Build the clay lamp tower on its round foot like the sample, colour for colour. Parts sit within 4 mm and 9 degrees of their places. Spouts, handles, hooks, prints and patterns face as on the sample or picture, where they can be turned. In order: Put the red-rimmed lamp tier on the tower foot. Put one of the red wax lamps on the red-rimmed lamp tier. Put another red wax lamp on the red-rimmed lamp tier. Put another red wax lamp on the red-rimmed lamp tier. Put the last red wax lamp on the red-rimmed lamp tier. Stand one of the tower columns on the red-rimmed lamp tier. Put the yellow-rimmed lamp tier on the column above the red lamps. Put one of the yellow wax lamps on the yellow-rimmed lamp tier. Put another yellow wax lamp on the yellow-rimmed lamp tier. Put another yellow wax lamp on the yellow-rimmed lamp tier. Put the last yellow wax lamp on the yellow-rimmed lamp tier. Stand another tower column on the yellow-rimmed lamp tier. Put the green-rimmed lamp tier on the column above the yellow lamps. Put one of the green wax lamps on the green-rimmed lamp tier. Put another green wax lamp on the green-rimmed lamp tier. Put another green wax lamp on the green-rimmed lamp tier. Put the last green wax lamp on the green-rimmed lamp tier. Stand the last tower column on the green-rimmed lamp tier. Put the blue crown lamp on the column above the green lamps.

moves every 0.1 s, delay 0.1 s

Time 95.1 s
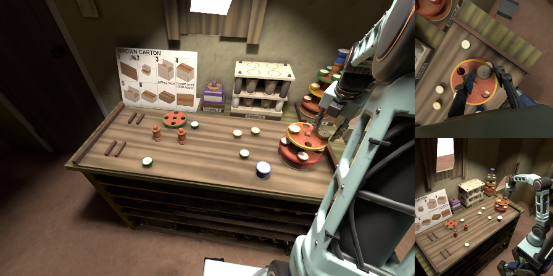C545 R603608368520596517566500425051e546508287 E508545

R500489500
R499483501499499500500
R496481503499498501505
R487483510498496502500
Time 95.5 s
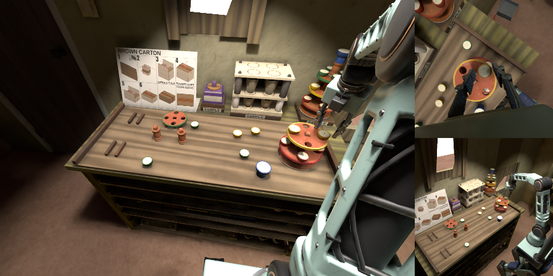C545 R602603368520597517567499426051e546507286 E508545

R477487518497495502500
R467492526497494502500
R461495531496492503500
R459498533496491503500
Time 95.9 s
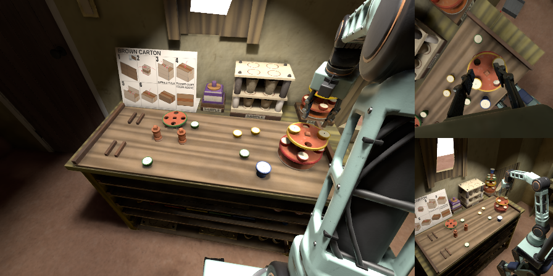C545 R591597377515598514573499431056e545508289 E508545

R457503534496491503500
R458507532496492503500
R459511532496492504500
R461518531496492504500
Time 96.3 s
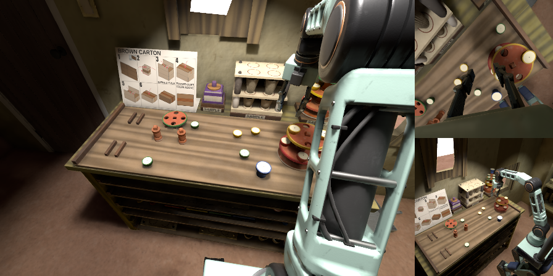C545 R573599391510599509581498441056e542514300 E508545

R463524529497491503500
R468533525497491503500
R475539519497492504500
R485541512497493503500
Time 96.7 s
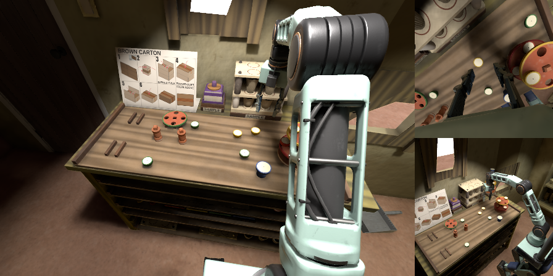C545 R557611403504600504588498453056e540524314 E508545

R493537506498494502500
R497531503499496502500
R499525500499498501500
R500516500
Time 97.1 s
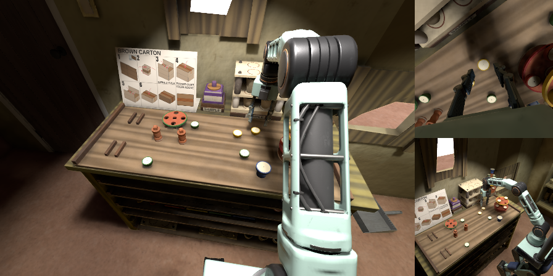C545 R554626405501600500591499459056e541532321 E508545

R500510500
R500504500
hold
hold
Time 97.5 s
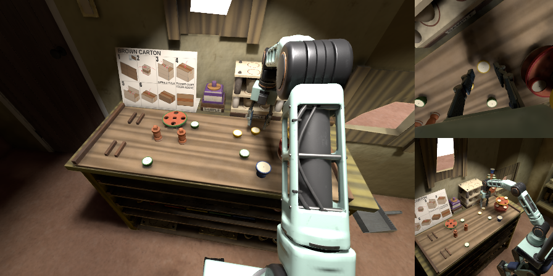C545 R554630405501600500592499460056e541533323 E508545

R500500500
hold
R500503500
R500506500
R499511500500500501500
R499513500
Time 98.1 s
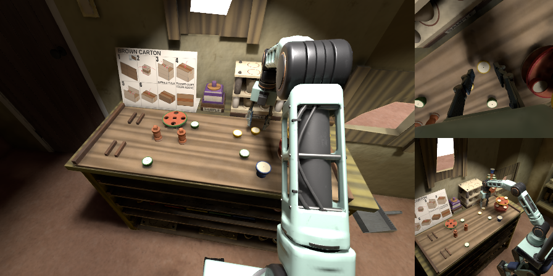C545 R554631405501600500592499460056e541533323 E508545

R500513500
R500511500
R500509500
R500507500
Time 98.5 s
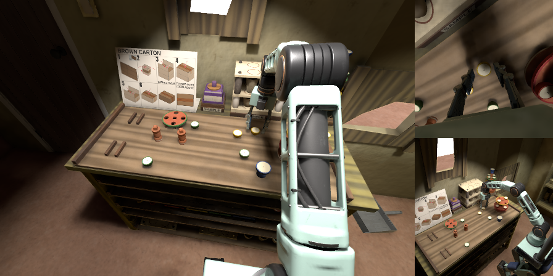C545 R554636405500600500592500460056e542535324 E508545

hold
R500501500500500500472
R500501500
hold
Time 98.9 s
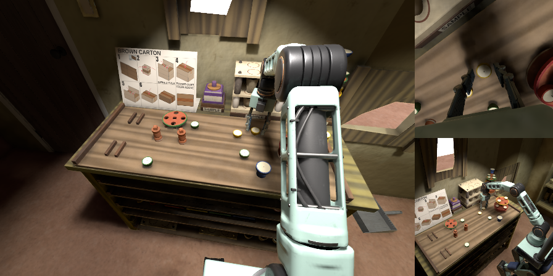C545 R554638405500600500592500460056e542536325 E508545

hold
hold
hold
hold
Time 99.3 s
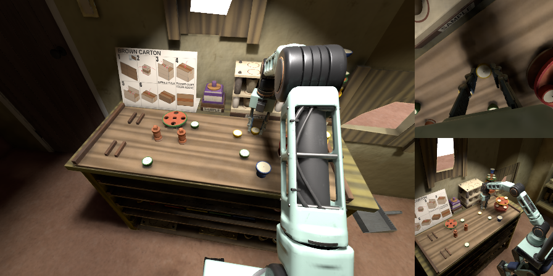C545 R554639405500600500592500460039e542536325 E508545

R500495500
R501489501
R506481505
R513476509
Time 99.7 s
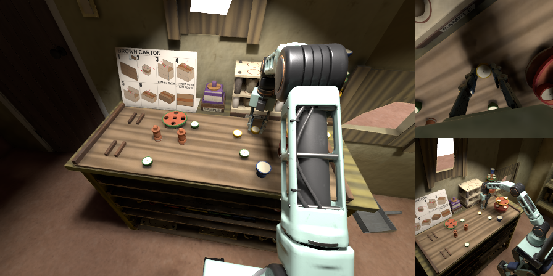C545 R554636405500600500592500460039e542535324 E508545

R525470510500500500500
R535467508
R541466501
R543467494
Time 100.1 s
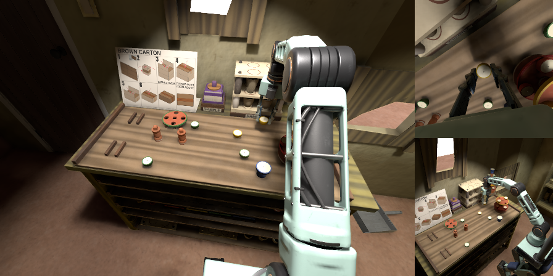C545 R566622409500600500592500460039e548537325 E508545

R542467487
R540469481
R538472475
R535476470
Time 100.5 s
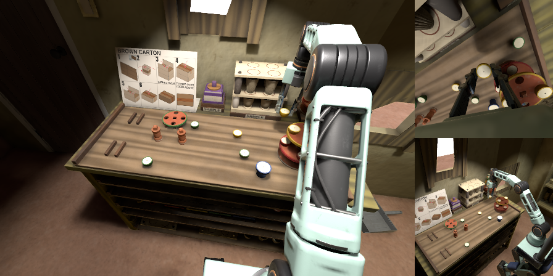C545 R582610404500600500592500460039e554534321 E508545

R526482467
R518488467e497479478
R509497471e494482481
R502504477
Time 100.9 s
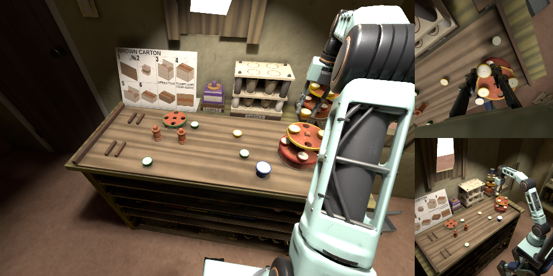C545 R594602391500600501592500460039e557524311 E508545

R500507487
R499506494
R499505499
hold
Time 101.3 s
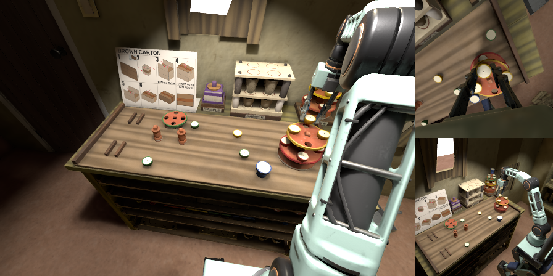C545 R594604384500600500592500460039e555520307 E508545

hold
hold
R500502499
R499505499
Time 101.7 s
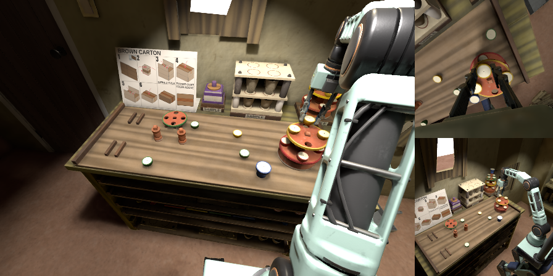C545 R594605384500600500592500460039e555520307 E508545

R499507500
R499508501
R500508500
R500506500
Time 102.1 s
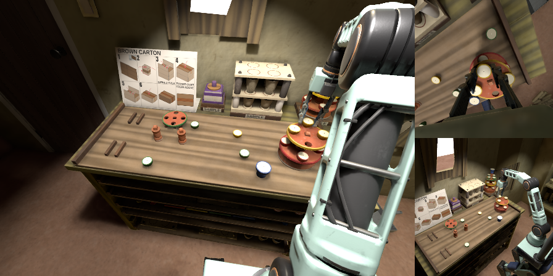C545 R594608384500600500592500460039e555521307 E508545

R500503500
R500502500
hold
hold
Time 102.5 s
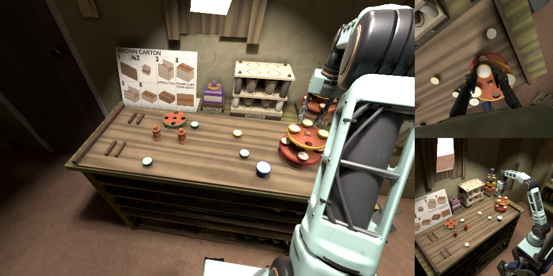C545 R594609384500600500592500460039e555521307 E508545

hold
hold
R500502500500500499512
hold
hold
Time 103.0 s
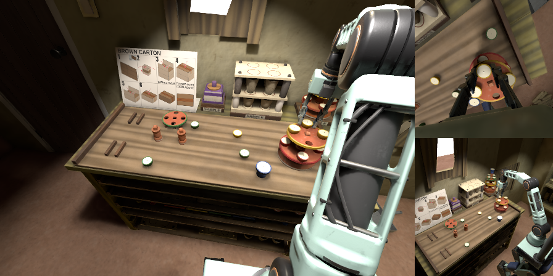C545 R594609384501600500592499460042e555521307 E508545

hold
hold
hold
R500495500
R500489500
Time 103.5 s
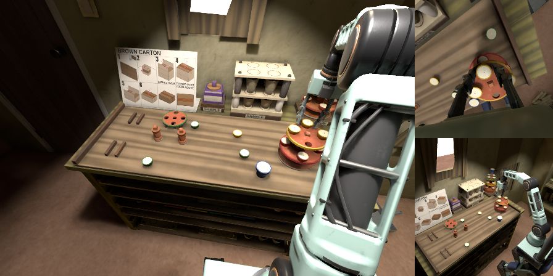C545 R594609384501600500592499460051e555521307 E508545

R499484500
R496482501500499500505
R486485504
R475490507
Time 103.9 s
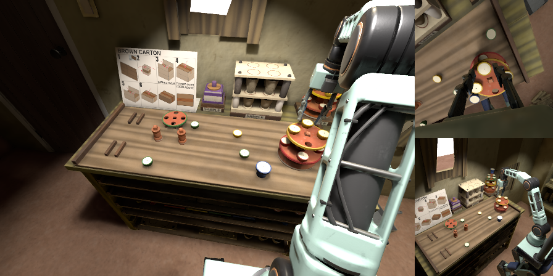C545 R593603384501600500592499460051e554520306 E508545

R464497510500499500500
R455501513500498501500
R450504514500498501500
R450507514500498500500
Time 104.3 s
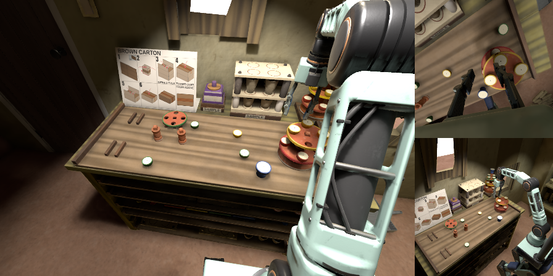C545 R579601388501600500592500462056e549519306 E508545

R449510514500498500500
R451512514500498500500
R451515514
R453518513500498500500
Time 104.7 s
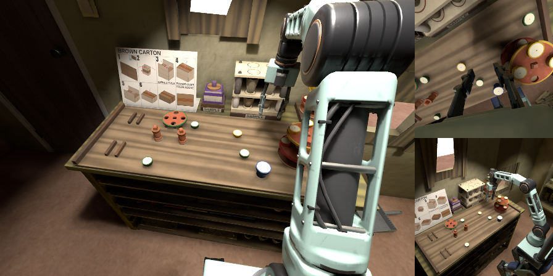C545 R554606395501600500594499465056e539520310 E508545

R456524512500498501500
R461529511500498501500
R472531508
R481532505501499500500
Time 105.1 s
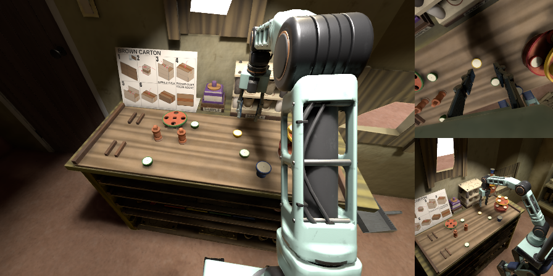C545 R538615399501600500594499467056e534524314 E508545

R491528502
R496523501
R499516501
R500509500
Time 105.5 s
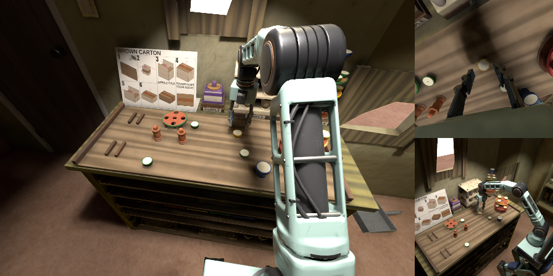C545 R533627401501600500595499468056e532528318 E508545

R501504499
hold
R500500500
hold
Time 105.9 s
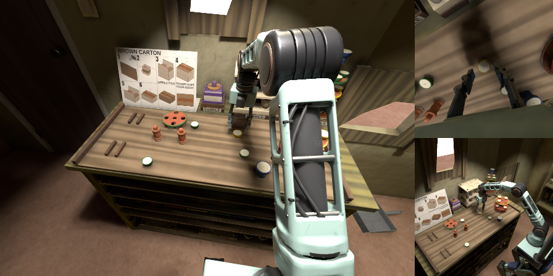C545 R533630400501600501595499468056e532528318 E508545

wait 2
R500503500
R501506501
R501511501
R500513501
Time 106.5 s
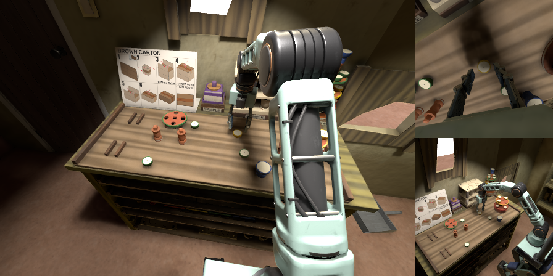C545 R533632401501600501595499468056e532529319 E508545

R500513500
R500511500
R500509500
R500507500
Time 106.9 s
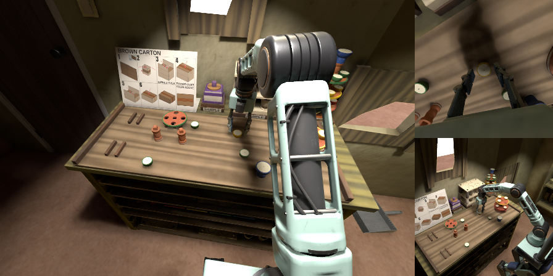C545 R533636401501600500595499468056e532531320 E508545

hold
R500501500500499500472
R500501500
hold
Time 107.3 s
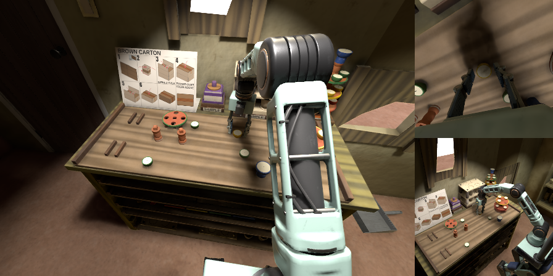C545 R533638401501600501595499468054e532531321 E508545

hold
hold
R500496500
R500489499
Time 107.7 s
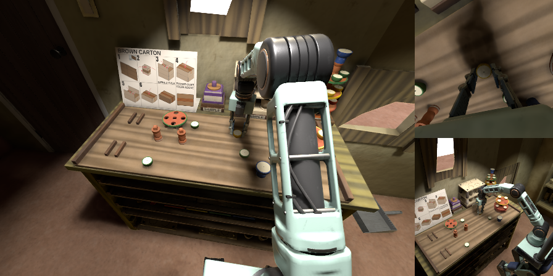C545 R533638401501600501595499469039e532531321 E508545

R499479495
R498472489
R502468478
R508466468
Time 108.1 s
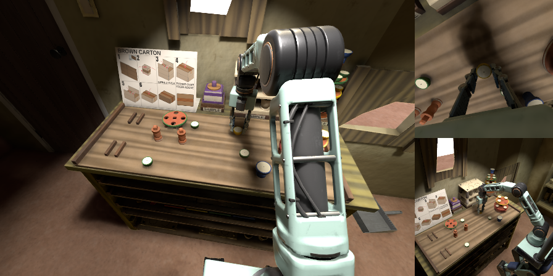C545 R532631398501600501595500469039e532527317 E508545

R516468463
R523473463
R529476464
R532478465
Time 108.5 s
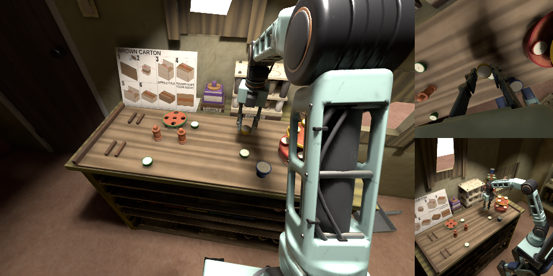C545 R540616382501600501595500468039e536512298 E508545

R535480467
R538481469
R541483471
R543485474
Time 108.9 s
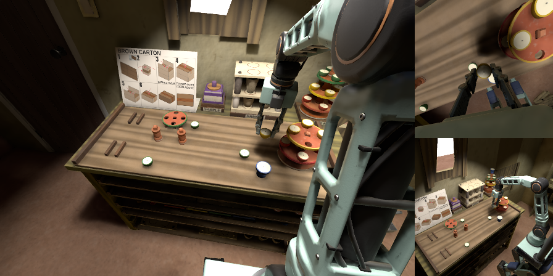C545 R554608369500600501595500469039e539507288 E508545

R544487479
R545490482
R541494488
R536498494499501499500
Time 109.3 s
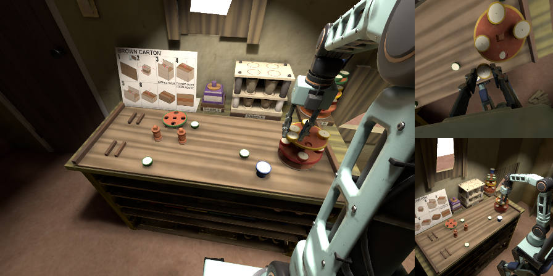C545 R573602360500600501595500469039e543505281 E508545

R528504501
R521508505
R512508504500500500500
R504506502
